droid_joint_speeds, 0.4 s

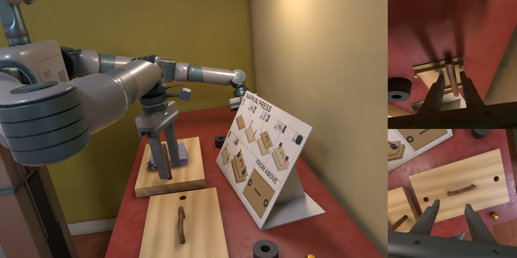R joints 92 54 -92 132 -92 90 -77, 466 -253 188, 5 -2 -100, -42 -91 0, 59. L joints 72 32 -83 42 118 -69 87, 783 260 35, 7 -59 -81, 100 0 9, 35. Torso joints 749. Base. Camera 557 -965 565, -2 93 -36, 99 -3 -14

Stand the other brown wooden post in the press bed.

[0.00, 0.00, 0.00, 0.00, 0.00, 0.00, 0.00, 0.54, -0.02, -0.02, 0.01, -0.04, 0.00, 0.00, -0.03, 0.72, 0.000, 0.000, 0.000, 0.000]
